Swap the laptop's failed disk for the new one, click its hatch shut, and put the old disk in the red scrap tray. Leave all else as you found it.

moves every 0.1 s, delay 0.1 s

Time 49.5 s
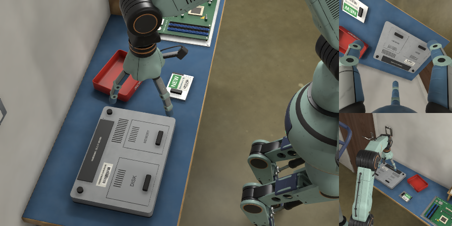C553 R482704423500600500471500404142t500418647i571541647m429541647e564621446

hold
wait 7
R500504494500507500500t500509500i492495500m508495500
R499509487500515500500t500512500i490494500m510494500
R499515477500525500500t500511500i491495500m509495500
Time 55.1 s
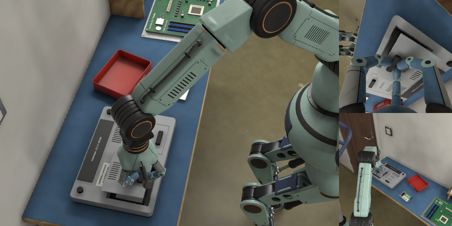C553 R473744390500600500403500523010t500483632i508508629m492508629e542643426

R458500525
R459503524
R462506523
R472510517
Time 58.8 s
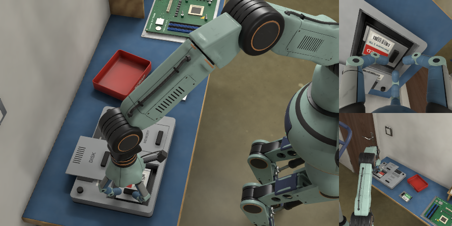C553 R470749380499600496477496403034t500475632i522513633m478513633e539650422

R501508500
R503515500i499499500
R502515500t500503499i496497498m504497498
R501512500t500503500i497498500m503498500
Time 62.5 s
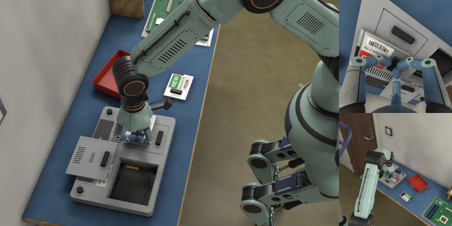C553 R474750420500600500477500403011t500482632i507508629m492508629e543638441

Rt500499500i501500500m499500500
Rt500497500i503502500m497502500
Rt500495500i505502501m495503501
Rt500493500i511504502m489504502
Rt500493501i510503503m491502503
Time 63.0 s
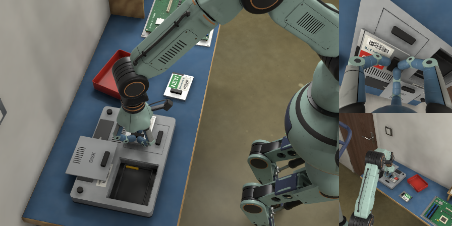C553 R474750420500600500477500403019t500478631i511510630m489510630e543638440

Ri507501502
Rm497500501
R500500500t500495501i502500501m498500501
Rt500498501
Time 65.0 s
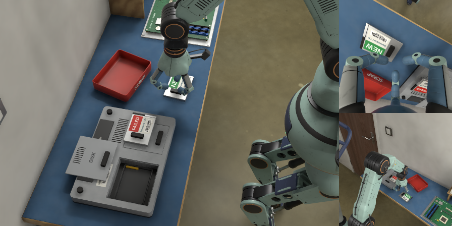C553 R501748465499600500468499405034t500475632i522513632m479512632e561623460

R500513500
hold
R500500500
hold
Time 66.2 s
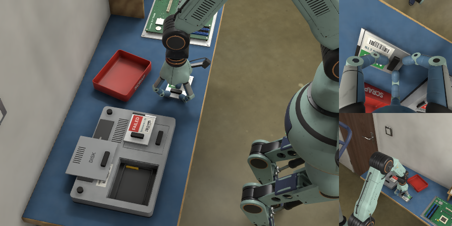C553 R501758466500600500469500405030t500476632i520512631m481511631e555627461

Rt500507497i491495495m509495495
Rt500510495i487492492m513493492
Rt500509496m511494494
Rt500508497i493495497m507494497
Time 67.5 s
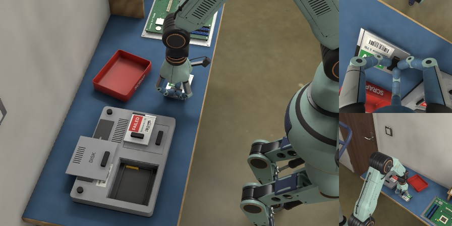C553 R501754466500600500469500405012t500482632i509508629m491508629e558625460

R496465489
R492464477t500511493i497491495m503490495
R487476463500499499500
R483490452500498499500
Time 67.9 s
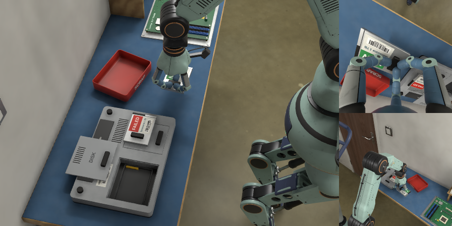C553 R497740453500600500470500405012t500482632i509508629m491508629e564621456

R481499447
R481500446500498500500
R482501447
R481501446499498500500i498491496m502490496
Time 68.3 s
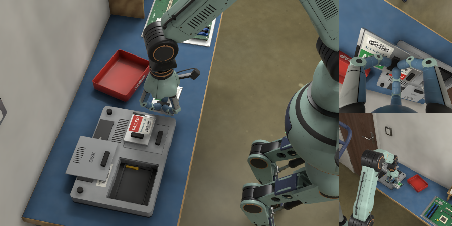C553 R490740433500600501472501404012t500482632i509508629m491508629e557625448

R482500447
R482500447499499501500
R481500446499498501500
R481500446
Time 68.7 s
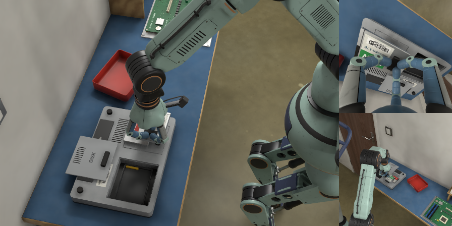C553 R481740409500600500474501403012t500482632i509508630m491508630e550632437

R482501447500499500500t500511492i499491496m501490496
R482502447500498500500
R483505451
R485510457499499501500t500512492i500491497m500490496
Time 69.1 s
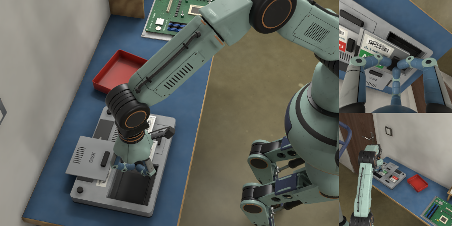C553 R473741386501600501476501403012t500482632i509507629m491507630e542644425

R491515474
R496517491t500511494i494494494m506494494
R499511499
R500504501
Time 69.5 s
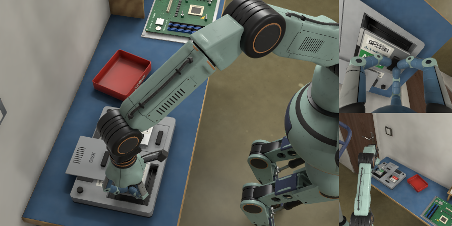C553 R470747380500600500477500403011t500482632i508508629m492508629e539650420

hold
hold
R501503501499500501500
R501508501499500502500
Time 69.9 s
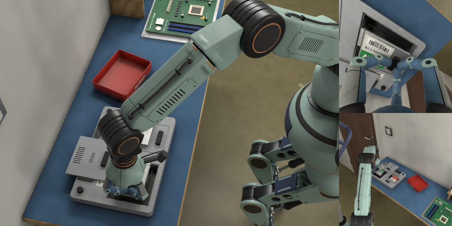C553 R470748380499600499477499403011t500483632i508508629m493508629e539650420

R501511501499500502500
R500511500
R500510500
R500508500
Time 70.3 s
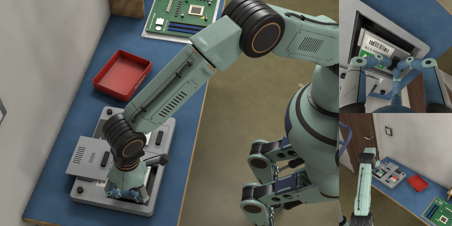C553 R470753380498600499477498403011t500483632i508508629m493508629e539651420

R500507500
R500505500
hold
Ri496492495m504492495
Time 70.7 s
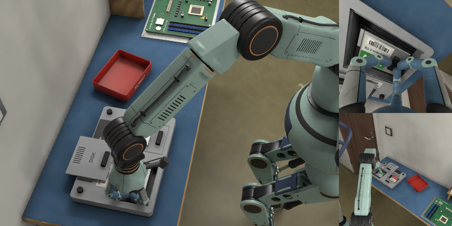C553 R470755380498600499477498403011t500483632i508508629m493508629e538652420

R500500500
hold
hold
R500500501495500500500
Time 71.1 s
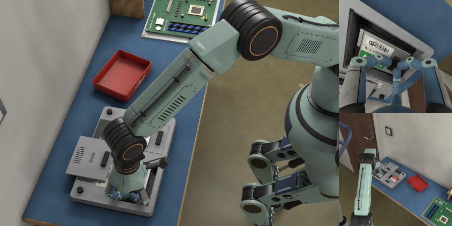C553 R470755380498600498477497403011t500483632i508508629m493508629e538652420

R501500501491500500500
R501502501493500500500
R500505500
R500507500
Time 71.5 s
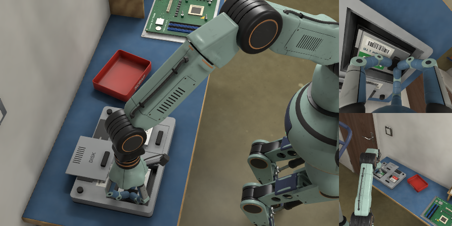C553 R470755380497599490477489403011t500483631i508509629m493509629e538650423

R501509500
R501510500t500509495i496491494m503490494
hold
R501509500i495492495m505492495
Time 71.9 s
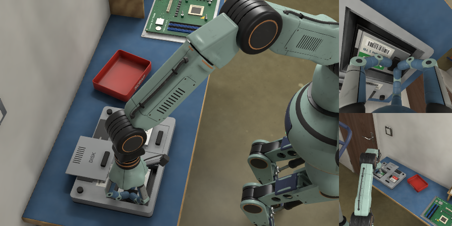C553 R470756380497599490477490403012t500483630i508509629m493509629e538650423

R501508500
R501503500
R501498500
R501496500
R501496500
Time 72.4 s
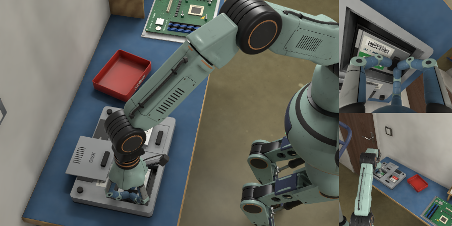C553 R470755380498599490477490403011t500483632i508509630m493509630e538650423

hold
hold
R501499500t500513493i492491493m508491493
hold
hold
hold
R500500500
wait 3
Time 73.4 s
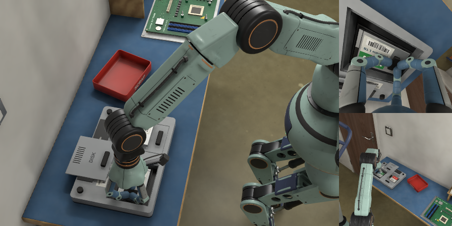C553 R470755380497599490477489403011t500483632i508509630m493509630e538650423

hold
Rt500507496i496495496m504495496
Rt500500499i499500500m501500500
Rt500498500i502501500m498501500
Rt500496500i504502500m496502500
Rt500493500i510504501m490504501
Rt500493500i510503501m490503501
Ri507501502m492501502
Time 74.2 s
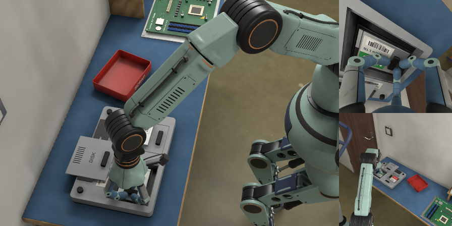C553 R470755380497599490477489403026t500476632i516512631m485512631e538650423

Rt500497500i504500501
R500496500t500498501
R501488500
R501481500t500500501i503501500m497501500
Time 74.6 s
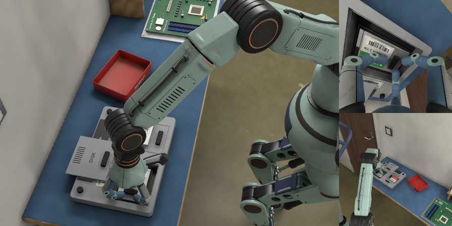C553 R470753380498599490477489403032t500473633i519512632m481512632e539649423

R500477500t500501500
R496478504500509499500
R489481512501524497500m499500500
R484488518502535496500t500501500
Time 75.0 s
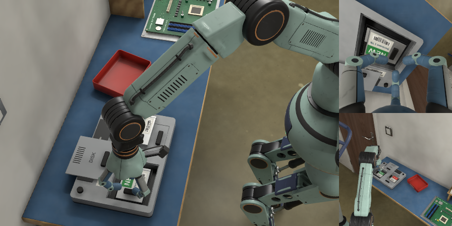C553 R469743382498600490461490409035t500474633i522513632m478513632e541646425

R483495520502540496500
R483499521502541497500
R482500522503542497500
R482501521503541497500
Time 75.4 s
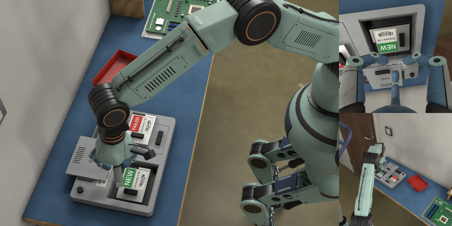C553 R461742392499600495415496448034t500475633i522513632m478512632e537649428

R482501520503541498500
R483501520503540499500
R484501519502537499500
R487504515502530500500
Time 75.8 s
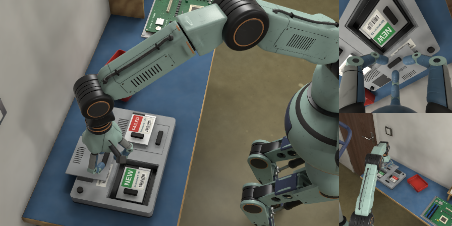C553 R454742401500600499400500505034t500475633i522513632m478512632e532655430

R493508509502518500500
R497509504501509500500
hold
hold
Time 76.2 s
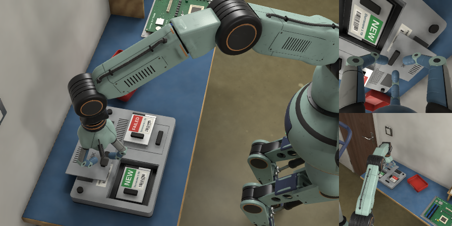C553 R452745403500600500403500524034t500475633i522513632m478512632e531658430

hold
hold
R500506500
R500512500
R500513500
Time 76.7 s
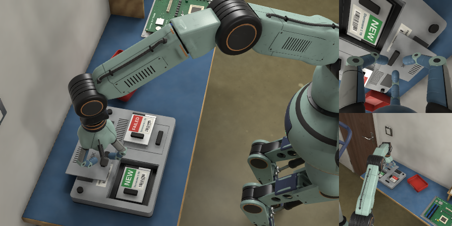C553 R452747403500600500403500523034t500475633i522513632m478512632e530659430

R500510500
R500508500t500503498i496498498m504498498
R500506500t500502500i498498500m502499500
Rt500504498i496497498m505497498
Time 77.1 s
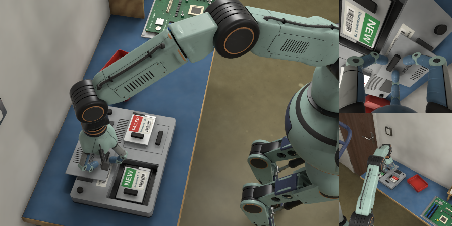C553 R452751403500600500403500523031t500476632i520512631m480512632e530660430

Rt500507497i491495495m509495495
Rt500510495i487493492m513493492
Rt500508496i489494494m511494494
Rt500508497i493495497
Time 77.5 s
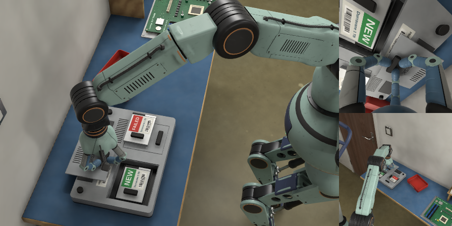C553 R452751403500600500403500523014t500482630i511508627m489508627e530660430

Rt500509497m505494498
Rt500510496i496494498m504493498
Rt500511495i495493497m505492497
Rt500511494
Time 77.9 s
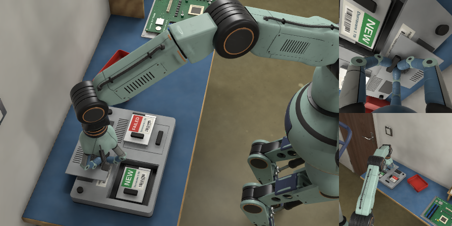C553 R452751403500600500403500523011t500483631i509508628m492508628e530660430

R500501500
R500496500
R501491499t500511493i496492496m504491495
R507486496
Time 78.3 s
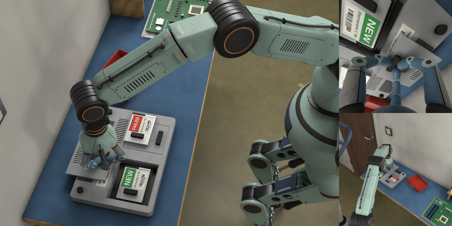C553 R452749403500600500403500523011t500483632i509508629m492508629e530659430

R515485492t500510494i494494494m506493494
R529488484
R542495477
R546499476
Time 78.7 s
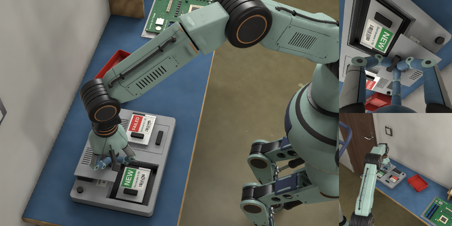C553 R464744396500600500403500523010t500483632i507508628m493508629e538648428

R543501478
R531506484
R517509491
R506506496
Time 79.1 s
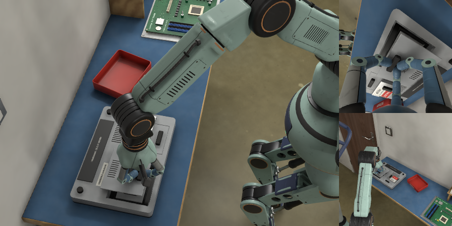C553 R477747389500600500403500523010t500483632i507508628m493508629e544642426

R502502499
hold
Ri496493495
R500501499
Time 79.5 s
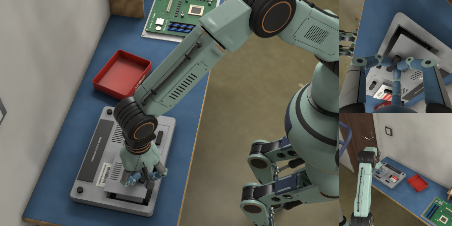C553 R478747389500600500403500523010t500483632i507508628m493508629e544642426

R503503495502500503500
R506506492504500505500
R505507493503500504500
R502508497
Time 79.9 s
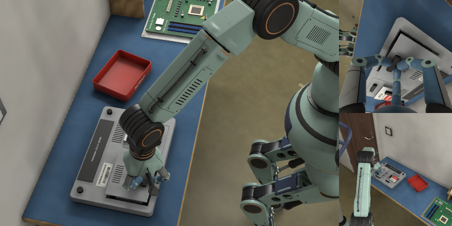C553 R479749386495600504403494523010t500483632i507508628m493508629e545641423

R500507501
R500505501
R501502499
R502501497
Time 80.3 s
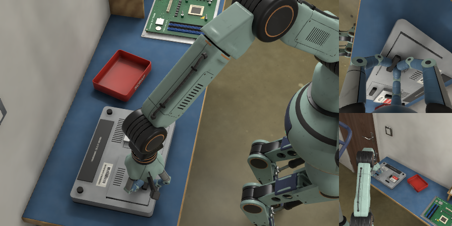C553 R480752386495600504403494523009t500483632i507508628m493508629e544642423

R501501499499500499500
R500502500498500499500
hold
hold
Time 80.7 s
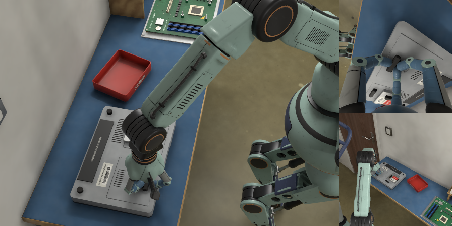C553 R480752386496600502403495523010t500483632i507508628m493508629e544642423

Rt500507496i497495497m504495496
Rt500503499i499498499m501498499
Rt500499500i501500500m499500500
Rt500497500i503502500m497502500
Rt500494500i505503500m495502500
Rt500489502i512505503m487505503
Rt500489502i512503503m488504503
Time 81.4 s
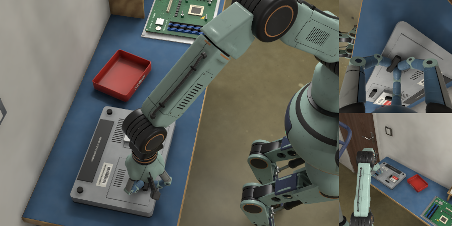C553 R480752386496600502403495523017t500480631i510511628m489510629e544642423

Rt500490502i509502503
Rm496500502
Ri502500502m498500501
Rt500499502
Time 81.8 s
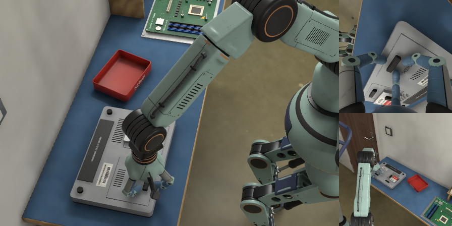C553 R480752386496600502403495523037t500470632i521513632m479513632e544642423

Rt500501502i501500501
Ri502500501
Rt500502501
R499501501500500499500t500496501i507503501m493503501
R497500501499500498500t500490507i513507508m489506507
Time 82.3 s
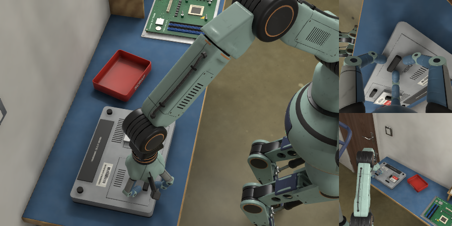C553 R480752386497600502403496523039t500471633i523513633m477514632e544642423

R496498501499500496500t500486509i514508509
R495497501499500494500t500487507i513508508
R494498501498500493500i511507505m496502502
R493498501498500493500t500499498i510507504m499500501
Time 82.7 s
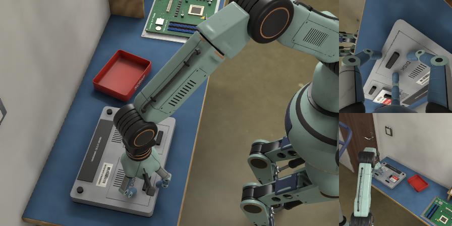C553 R478750386504600499403504523063t500456641i533518640m467519639e542645424

R494497501499500493500t500506497
R496498501499500495500t500507498
R497499500499500497500t500503500i503503501
R499502500i500502499m500500499
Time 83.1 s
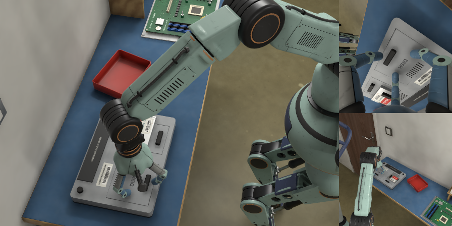C553 R477748387511599497403511523064t500463639i539522642m467519640e539648425

R500505500i498500499
R500507501i497500499
R500509501i496499499
R501510501i495499500
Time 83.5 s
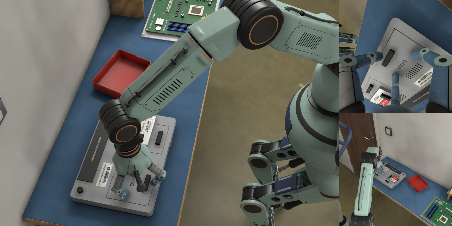C553 R476749386510599496403511523064t500462639i538521639m467518638e538649425

R502511501i494499500
R502513501i493499501m501501502
R502515501i492498501
hold
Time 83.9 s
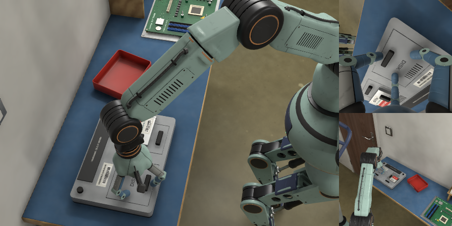C553 R476750386509600496403510523063t500462639i538520638m467517638e539649425

Ri491499502m501503503
Ri489498502m502503503
Ri488498502
R503512502i488498502
R503503502i487498501m502504503
R502492502501499497500t500503498i487495494m507499496
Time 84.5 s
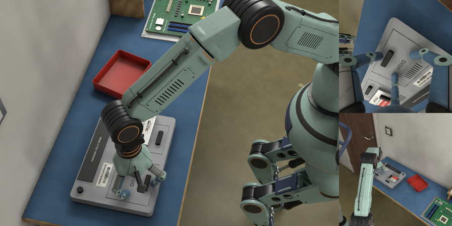C553 R476750386509600496403510523060t500462639i534519639m467518639e539648425

R500482506500492498500t500512493i490494493m510494494
R499475512499484500500i495495495
R499483522498471502500m502497497
R498493529497460503500t500502499m502498498
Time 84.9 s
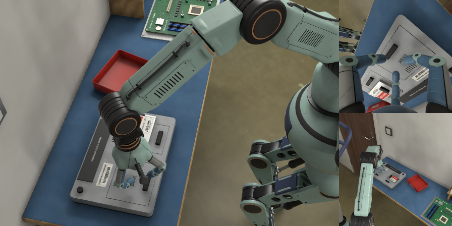C553 R476742390510599498401510505037t500473633i522513633m477514634e541643428

R497499533497456503500t500494504i496497497m505497497
R497500533497455503500t500492504i500500499m501499500
R498500532498455504500t500499499i501500500
R498499532499455504500t500504496i502501501
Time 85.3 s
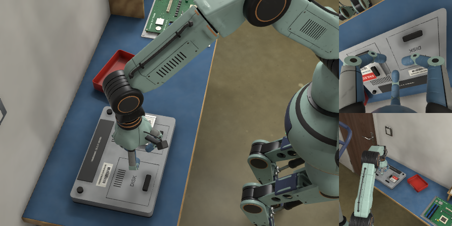C553 R475742405506600498418503442037t500468636i520512632m479512632e544638435

R498500531500456503500t500504497
R498502528500461503500t500503499
R498504520500472502500t500503500
R499507512501483501500t500503500
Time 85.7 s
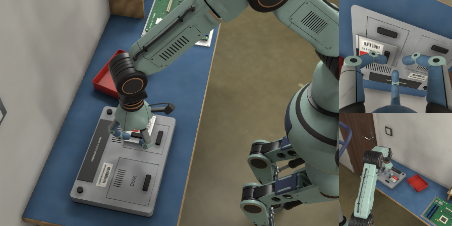C553 R474742418501600499467500406035t500473632i521512632m478512633e545635441

R500506505501492501500
hold
R500500500500500500500
R500500500
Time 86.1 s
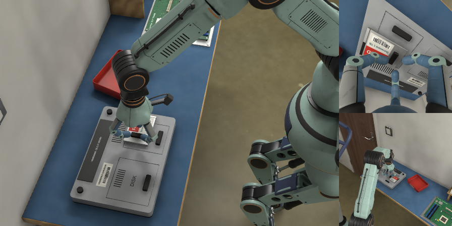C553 R474744420500600500477500403034t500475632i521512632m478512633e545636441

R500501500
R500507501
R499513501500501500500
R499514500
